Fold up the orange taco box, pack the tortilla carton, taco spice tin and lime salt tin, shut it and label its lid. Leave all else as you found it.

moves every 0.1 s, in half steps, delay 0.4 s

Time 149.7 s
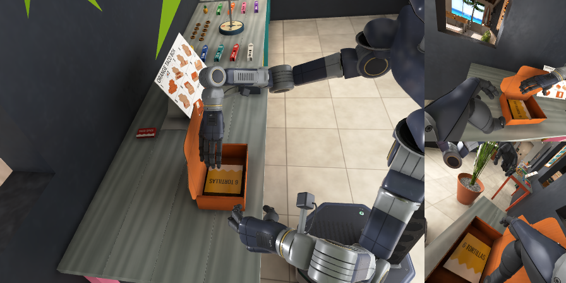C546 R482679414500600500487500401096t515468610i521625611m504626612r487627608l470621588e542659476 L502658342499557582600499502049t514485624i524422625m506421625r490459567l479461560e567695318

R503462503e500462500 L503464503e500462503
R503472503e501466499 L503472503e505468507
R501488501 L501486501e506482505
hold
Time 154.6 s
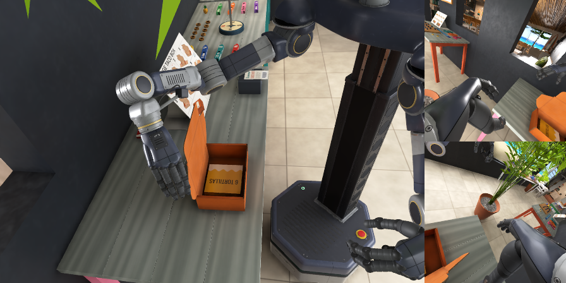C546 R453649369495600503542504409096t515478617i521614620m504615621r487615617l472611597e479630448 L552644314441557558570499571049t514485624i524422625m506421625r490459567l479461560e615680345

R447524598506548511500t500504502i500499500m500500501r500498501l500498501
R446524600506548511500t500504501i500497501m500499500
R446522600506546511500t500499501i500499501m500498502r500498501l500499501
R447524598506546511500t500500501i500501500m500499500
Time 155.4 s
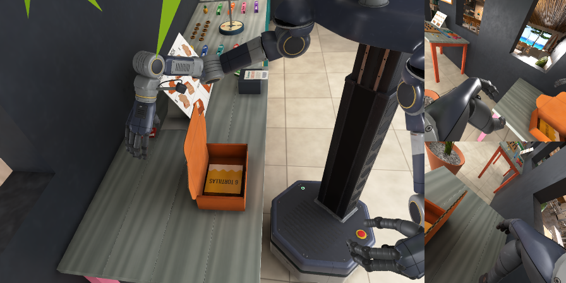C546 R427660414487597519468514406096t515485621i521609622m504611622r487611619l472608599e478645483 L552644315442557558570499571049t514485624i524422625m506421625r490459567l479461560e615680345

R462558591506544511500t500501500i500499500m500499500r500499501l500499501
R467562589506544511500t500497500i500499501m500498501
R471566587506542511500t500502500m500499500r500498501l500498501
R471568587506542511500t500509502i500495502m500498501e523526516
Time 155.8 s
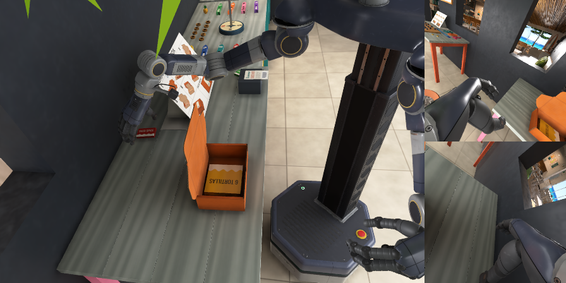C546 R416667435487595529435514425096t515489622i521608622m504609623r487609620l472606601e483649493 L552644315442557558570499571049t514485624i524422625m506421625r490459567l479461560e615680345

R469568589506542511500t500501500i500499500m500501500
R468568588506542511500t500503501i500498500m500499500
R469568586506542511500t500495499i500501500m500498501r500499500
R473562579506538508500t500498499i500498501m500500501l500499501
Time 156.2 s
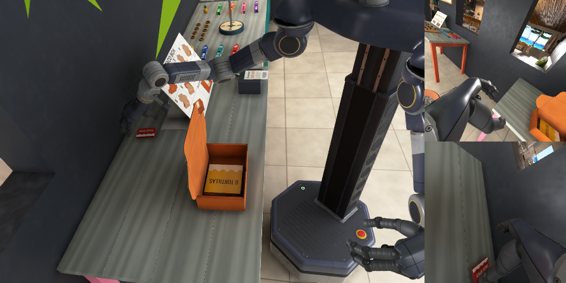C546 R408681456491593536413510452096t515487623i521607624m504607624r487608621l472605602e489658499 L552644315442557558570499571049t514485624i524422625m506421625r490459567l479461560e615680345

R477552566506532508500t500498500i500500501m500499501
R485534546505524507500m500499500
R491520527502514504500
R498508511
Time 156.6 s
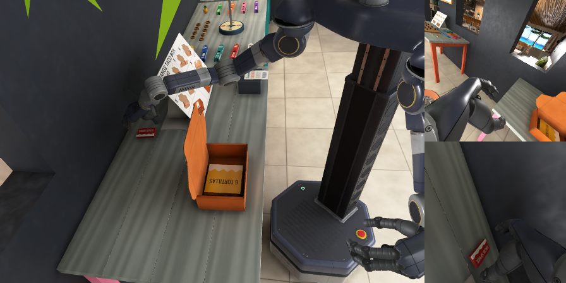C546 R401697476497590543401505483096t515491624i521605624m504606624r487606622l472604602e493662500 L552644315442557558570499571049t514485624i524422625m506421625r490459567l479461560e615680345

hold
hold
hold
hold
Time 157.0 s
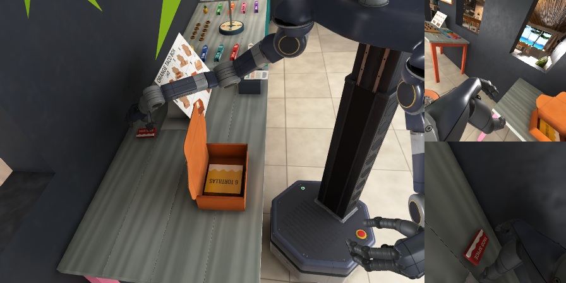C546 R397706487502589545400501503096t515489623i521603625m504605625r487606622l472603603e493663498 L552644315442557558570499571049t514485624i524422625m506421625r490459567l479461560e615680345

R501498499
R503498497
hold
hold
hold
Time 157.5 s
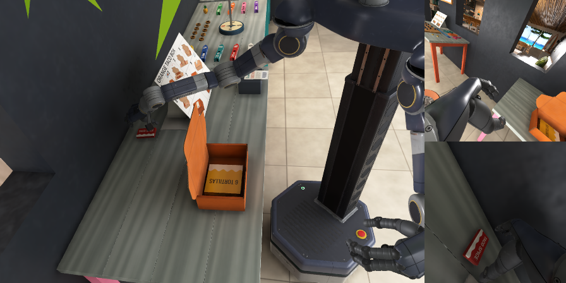C546 R397706487502589545400500503096t515489623i521603625m504605625r487606622l472603603e493663498 L552644315442557558570499571049t514485624i524422625m506421625r490459567l479461560e615680345

R495528506e496496496
R486556509
R492562506
R499552501
R503528500
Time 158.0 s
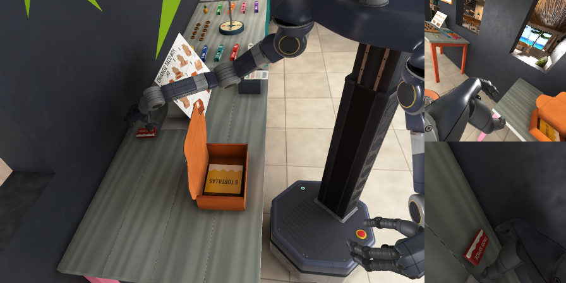C546 R397706487502589545400500503096t515489623i521603625m504605625r487606622l472603603e493663498 L552644315442557558570499571049t514485624i524422625m506421625r490459567l479461560e615680345

hold
R501498501
Rt500502500i500497500m500495500r500496500l500497502
Rt500510501i500490500m500488500r500489500l501491504
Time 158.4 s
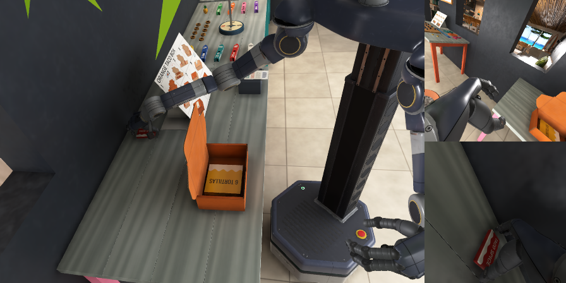C546 R395719488502589545400501503096t515489623i521603625m504605625r487606622l472603603e492664495 L552644315442557558570499571049t514485624i524422625m506421625r490459567l479461560e615680345

Rt500513501i500491500m500488500r500489500l501491504
Rt500506500i500493498m500495500r500496500
Rt500501500i500503499r500495500
Rt500508501i500500501m500498500l500499501
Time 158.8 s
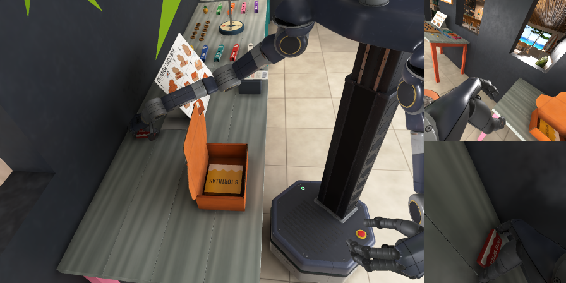C546 R395720488502589545400500503096t515490624i521601626m504604625r487604622l472602603e492664494 L552644315441557558570500571049t514485624i524422625m506421625r490459567l479461560e615680345

Rt500516502i500496502m500496500
Rt500518502i500492502m500494500
Rt500516501m500493500
Rt500516501i500491501m500492500r500499500l500499500
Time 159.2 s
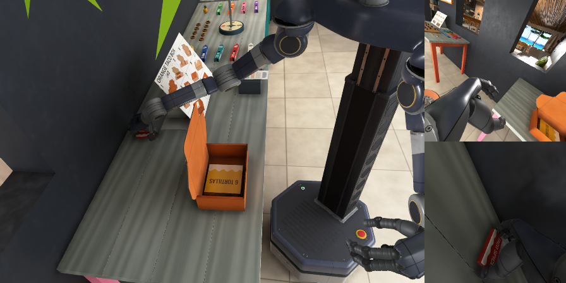C546 R395720488502589545400500503083t515497624i521595625m504595625r488595622l473594607e492664494 L552644315442557558570499571049t514485624i524422625m506421625r490459567l479461560e615680345

hold
hold
R503478500m500492500
R504456498
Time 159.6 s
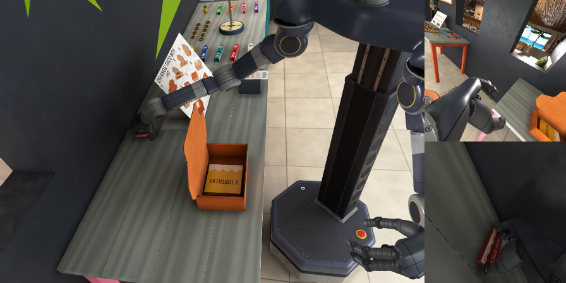C546 R395720488502589545400500503080t515500625i521596626m504596625r488591622l473593608e492664494 L552644315442557558570499571049t514485624i524422625m506421625r490459567l479461560e615680345

R513436495500492500500
R525422488500484500500e514500535
R543412474500474500500e524504544
R557406465500464500500e531506546
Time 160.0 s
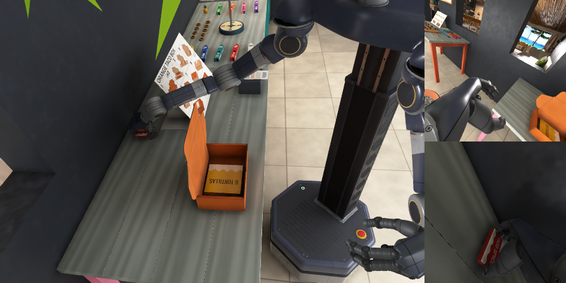C546 R395717488501589545400500503080t515500625i521595626m504595625r488590622l473592608e492664495 L552644315442557558570499571049t514485624i524422625m506421625r490459567l479461560e615680345

R564404461500458500500e530502541
R565406459500458497500e521496536
R565406459500458497500e512488531
R564404461499458499500e505480530
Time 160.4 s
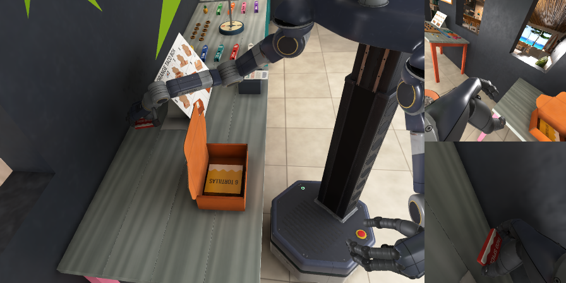C546 R401699483494589545401500487080t515500625i521595626m504595625r488590622l473592608e496664502 L552644315442557558570499571049t514485624i524422625m506421625r490459567l479461560e615680345

R564404464499458499500
R565404462501458499500
R564406461501458499500
R566410458499458499500
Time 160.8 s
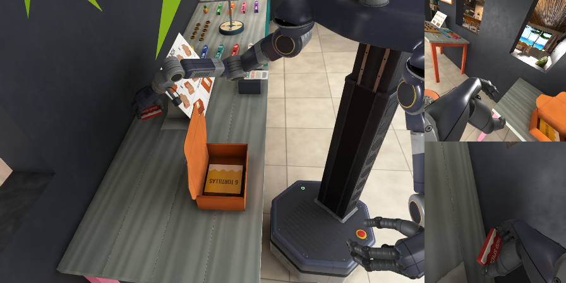C546 R415678474479589541410499456080t515500625i521595626m504595625r488590622l473592608e502664511 L552644315442557558570499571049t514485624i524422625m506421625r490459567l479461560e615680345

R573420459499460499500e483462512
R580430457499462499500e485464510
R587442453499462499500e485470505
R596454450500462497500
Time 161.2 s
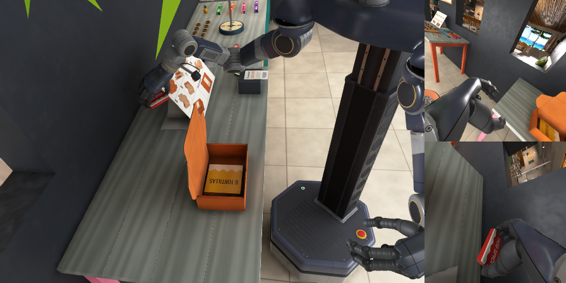C546 R428657466467589532429500429080t515500625i521595626m504595625r488590622l473592608e501658516 L552644315442557558570499571049t514485624i524422625m506421625r490459567l479461560e615680345

R600462448500462497500
R600468448499464499500e484470499
R597478448499468499500e488462508
R591490448499470499500e483472495
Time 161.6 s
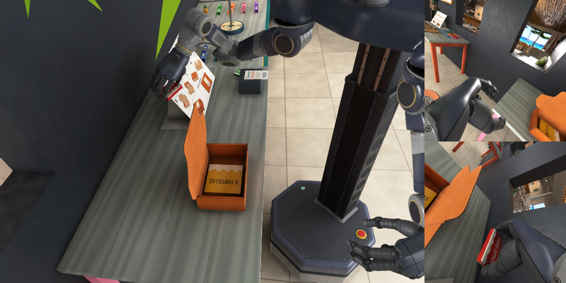C546 R446643455459589521453500412080t515500625i521595626m504595625r488590622l473592608e498651518 L552644315442557558570499571049t514485624i524422625m506421625r490459567l479461560e615680345

R576512448500474497500
R557536447500482497500
R540562445499488499500
R526582445
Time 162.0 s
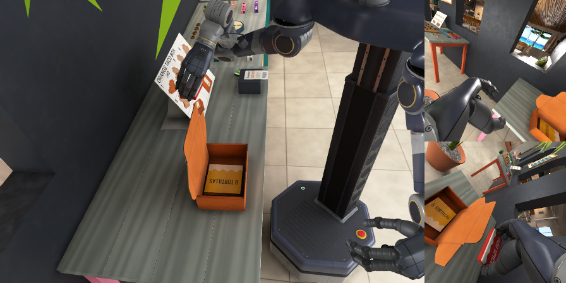C546 R467637444455589510478500402080t515500625i521595626m504595625r488590622l473592608e495645519 L552644315442557558570499571049t514485624i524422625m506421625r490459567l479461560e615680345

R516594447e525564476
R512600449e537576472
R511602447
R511604444
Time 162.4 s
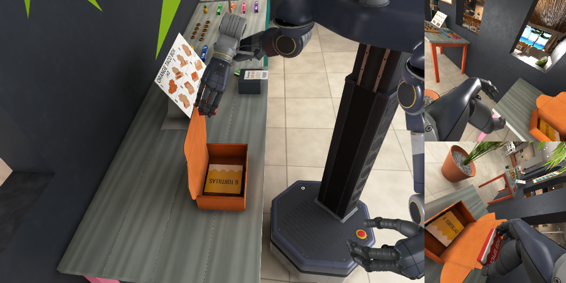C546 R479648431455589505490500400080t515500625i521595626m504595625r488590622l473592608e492649513 L552644315442557558570499571049t514485624i524422625m506421625r490459567l479461560e615680345

R511604444
R511602447
R510594454500498500500
R507582460
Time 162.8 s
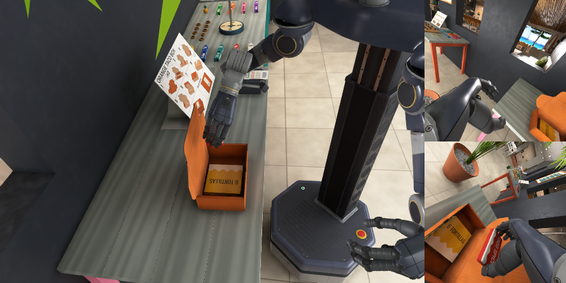C546 R481671419455589505490500400080t515500625i521595626m504595625r488590622l473592608e500665507 L552644315442557558570499571049t514485624i524422625m506421625r490459567l479461560e615680345

R505558472
R502534486
R501514496
hold
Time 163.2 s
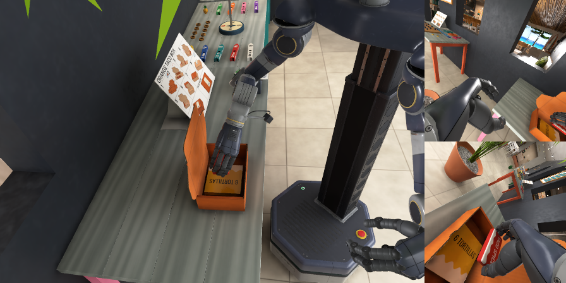C546 R483692408455589505491501400080t515500625i521595626m504595625r488590622l473592608e509676502 L552644315442557558570499571049t514485624i524422625m506421625r490459567l479461560e615680345

hold
hold
R501500501499500501500
R500514503
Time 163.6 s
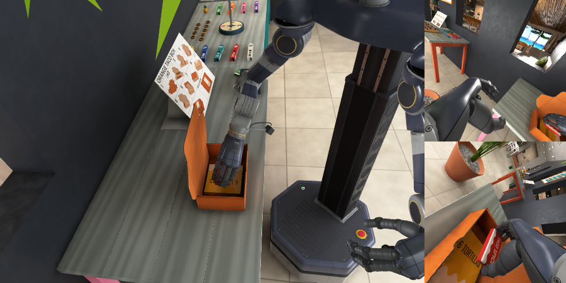C546 R484699404455589504491500400080t515500625i521595626m504595625r488590622l473592608e512679500 L552644315441557558570499571049t514485624i524422625m506421625r490459567l479461560e615680345

R497538506
R495554506
R497556506
R500546503
R501532501
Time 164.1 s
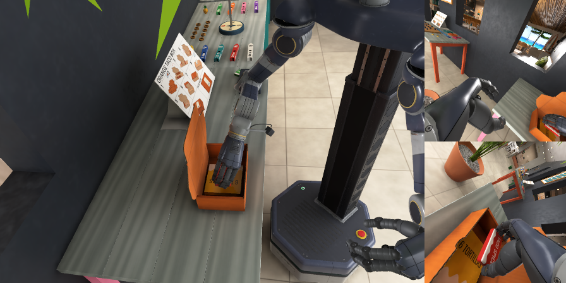C546 R483701404455589504491500400080t515500625i521595626m504595625r488590622l473592608e513679501 L552644315441557558570499571049t514485624i524422625m506421625r490459567l479461560e615680345

R501518501t500508500i499496500m500496500
R501506501t500501500i500500501m500499500
Rt500499500i500502500m500502500r500502500l500502500
Rt500498500i500503500m500503500r500503500l501500500
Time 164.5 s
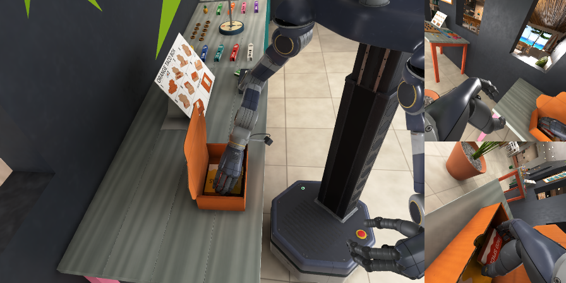C546 R483713405455589504491500400080t515500625i521595626m504595625r488590622l473592608e518680504 L552644315441557558570499571049t514485624i524422625m506421625r490459567l479461560e615680345

Rt500497501i500503500m500504500r500505500l501502499
Rt500495500i500504499m500506500r500509500l500506497
Rt500495500r500509500l499509496
Rr500507500l499506497
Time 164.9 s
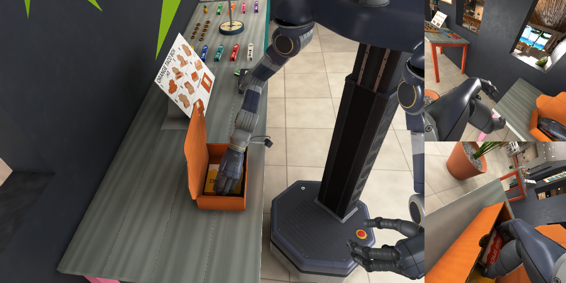C546 R483714405455589504491500400084t515498625i521597626m504597625r488591622l472593608e519680504 L552644315441557558570499571049t514485624i524422625m506421625r490459567l479461560e615680345

Ri500504499l500502499
Rt500499500l500502499
Rt500499500
hold
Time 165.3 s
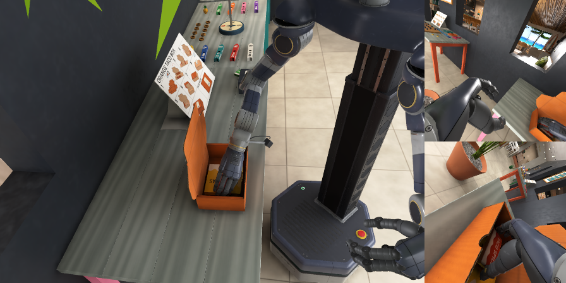C546 R483714405455589504491500400093t515493624i521599626m504603625r487601622l472600604e519680504 L552644315441557558570499571049t514485624i524422625m506421625r490459567l479461560e615680345

hold
hold
hold
R500500503
hold
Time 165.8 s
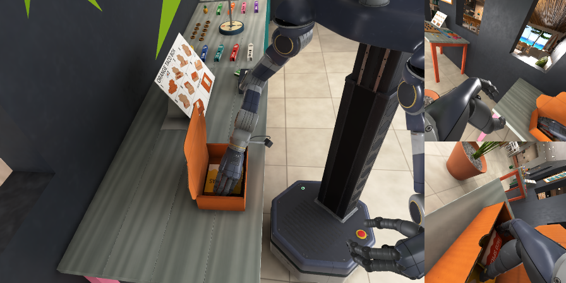C546 R483714405455589504491500400096t515491624i521603625m504603625r487603622l472603603e519680505 L552644315441557558570499571049t514485624i524422625m506421625r490459567l479461560e615680345

hold
R500498503
hold
R500490503
R501450501
R501406501
R501384501
R501390501e438476467
R503434500
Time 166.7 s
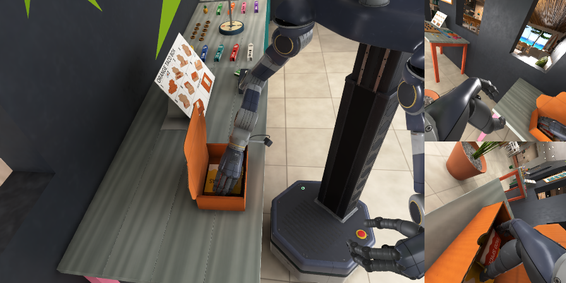C546 R482712405455589504491500400096t515491624i521603625m504603625r487603622l472603603e519680505 L552644315441557558570499571049t514485624i524422625m506421625r490459567l479461560e615680345

R501478501
hold
hold
hold
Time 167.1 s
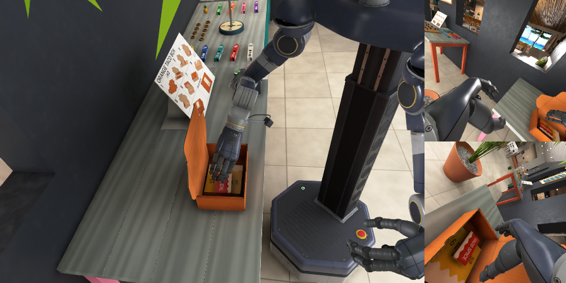C546 R483689405454589504491499400096t515491624i521603625m504603625r487603622l472603603e508677499 L552644315441557558570499571049t514485624i524422625m506421625r490459567l479461560e615680345

hold
B499500497
B498502489
B496504478
B494506466
B492508456
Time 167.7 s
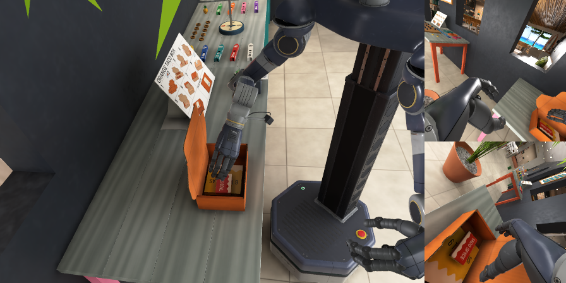C546 R483688405455589504491500400096t515491624i521603625m504603625r487603622l472603603e507676498 L552644315441557558570499571049t514485624i524422625m506421625r490459567l479461560e615680345

B491510447
B489511439
B488512432
B488513428
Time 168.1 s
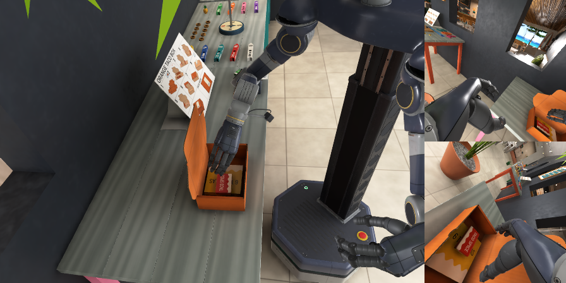C546 R483688412455589507484500401096t515491624i521603625m504603625r487603622l472603603e513676504 L546644317445557562575499567049t514485624i524422625m506421625r490459567l479461560e611680343

B488513425
B487513424
B487513426
B487513429
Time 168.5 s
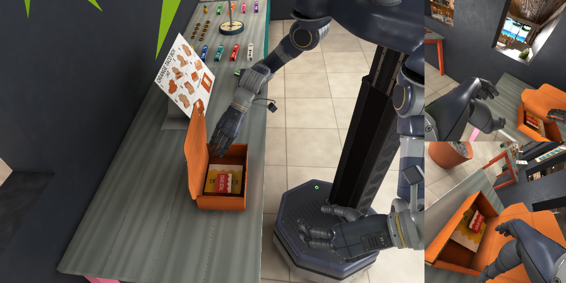C546 R486688432457589515466500406096t515491624i521603625m504603625r487603622l472603603e532676517 L530644327458557571586499552049t514485624i524422625m506421625r490459567l479461560e599680341

B488512433
B490511440
B491509448
B493507457
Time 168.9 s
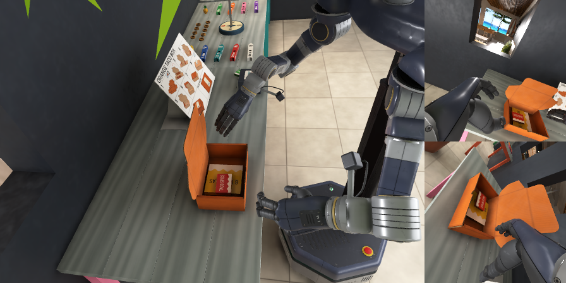C546 R494688456462589525445500416096t515491624i521603625m504603625r487603622l472603603e559676528 L513644344475557579595499530049t514485624i524422625m506421625r490459567l479461560e583680341

B494506468
B496504479
B498501490
hold
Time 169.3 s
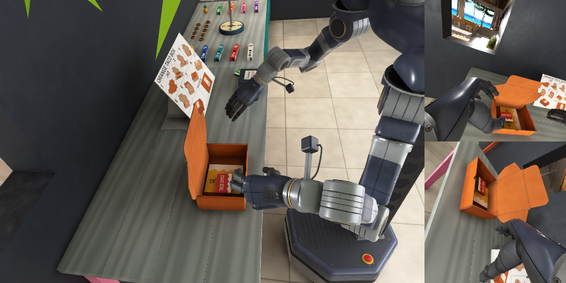C546 R506688474467589531431500428096t515491624i521603625m504603625r487603622l472603603e583676532 L503644360491557582599499512049t514485624i524422625m506421625r490459567l479461560e571680344

hold
hold
hold
R500480550496512502500i500499500m500499500l500501499
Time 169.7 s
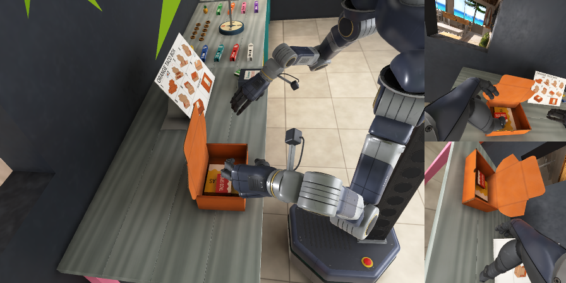C546 R511688480469589534426500433096t515491624i521603625m504603625r487603622l472603603e591676532 L500644366497557582600500505049t514485624i524422625m506421625r490459567l479461560e566680345

R498462599492524500500t500501500i501500500m500499500r500499500l500501500
R499456616490528499500i500499500l500498502
R499458616490528499500t500501500i500499500l500501500
R497458615490528502500m500499500l500498501e525476526
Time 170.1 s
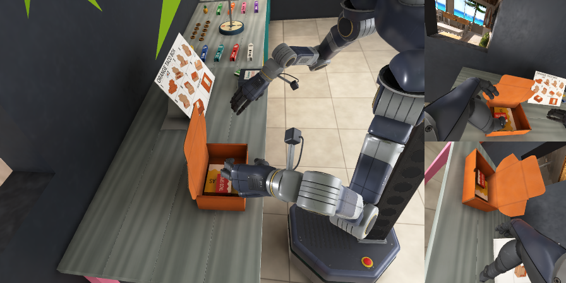C546 R510688480469589534426500433096t515491624i521603625m504603625r487603622l472603603e591676532 L500644366496557582600499505049t514485624i524422625m506421625r490459567l479461560e566680345

R497456615492528500500r500499500
R499456616490528499500m500499500
R499458613490528499500t500501500i500499500m500499500l499500500
R500466612492530500500
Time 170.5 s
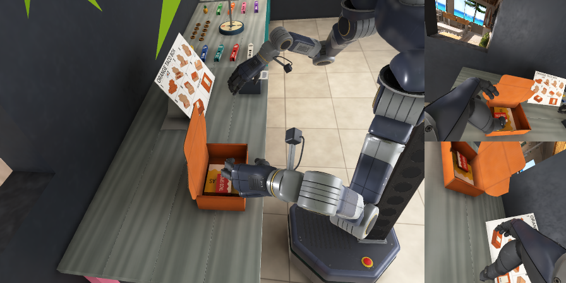C546 R510680503476591533414496449094t515492624i521601625m504602625r488602622l472602604e599673537 L500644366496557582600500505049t514485624i524422625m506421625r490459567l479461560e566680345

R501478610490530502500t500502500r500499500e511478518
R504496607489534500500t500501500m500499500l500502499e512486511
R505516603489538500500i500499500r500499500l500501499e510500498
R508540600487542502500m500499500e511514488
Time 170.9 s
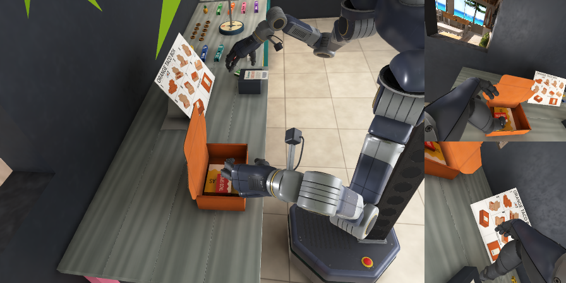C546 R509670529483594530405493469093t515493624i521601625m504601625r488601622l473599605e602667543 L500644366496557582600499505049t514485624i524422625m506421625r490459567l479461560e566680345

R511560597485546502500i500499500m500499500r500499500e511522483
R512570593483548501500m500499500e504522481
R513574591484548499500t500502500r500499500l499503499e498518485
R512578587486548501500t500501500m500499500r500499500e492516485
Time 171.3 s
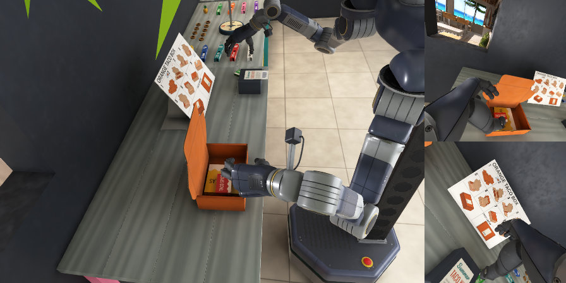C546 R509670553490596524400491496090t515495624i521600625m504600625r488601622l472598605e605664545 L500644366496557582600500505049t514485624i524422625m506421625r490459567l479461560e566680345

R508580576486548501500t500501500i500499500r500498500l499502499e487514488
R505578551486546501500m500498500
R501572525487540502500i500499500
R499552510492528500500
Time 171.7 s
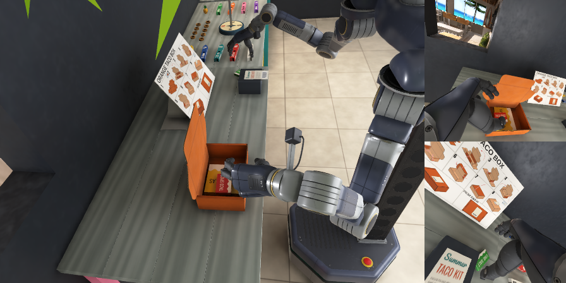C546 R512684574497599514406493533089t515495624i521599625m504599625r488600622l473596606e606669541 L500644366496557582600500505049t514485624i524422625m506421625r490459567l479461560e566680345

R500530503497518500500l500502499
R500514500
R501504499500502500500
R501498499
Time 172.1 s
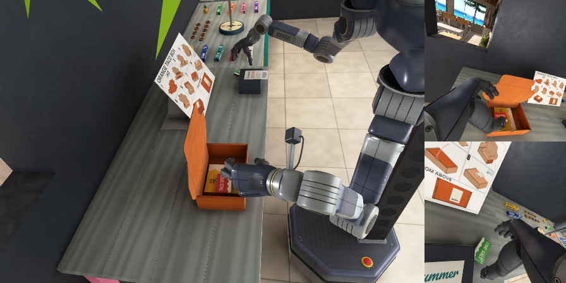C546 R513702586500600502423499563087t515496624i521598625m504598625r488598622l472596607e602672538 L500644367496557582600499505049t514485624i524422625m506421625r490459567l479461560e566680345

hold
hold
hold
hold
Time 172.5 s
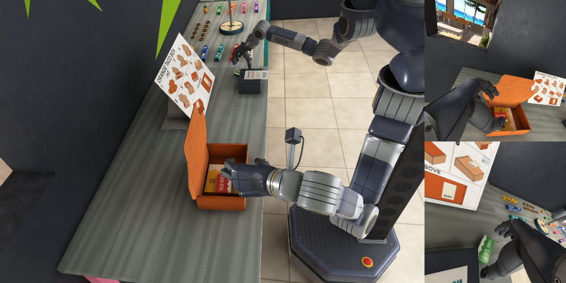C546 R513706587500600500428500570086t515496624i521597625m504597625r488598622l473596607e601673537 L500644366496557582600500505049t514485624i524422625m506421625r490459567l479461560e566680345

hold
R501498499
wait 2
R496526510500496500500
R489554520500492500500
R491562513
R499552504e498506493
R501530499
R503508497
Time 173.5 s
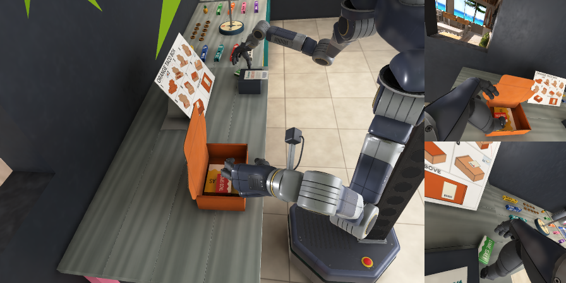C546 R512707587500600500428500569086t515496624i521597625m504597625r488598622l473596607e601673537 L500644366496557582600499505049t514485624i524422625m506421625r490459567l479461560e566680345

hold
Rt500505500i500496500m500496500r500497500l500496502
Rt500512500i500488500m500488500r500489500l500490503
Rt500512500i500488500m500488500r500489500l500495502
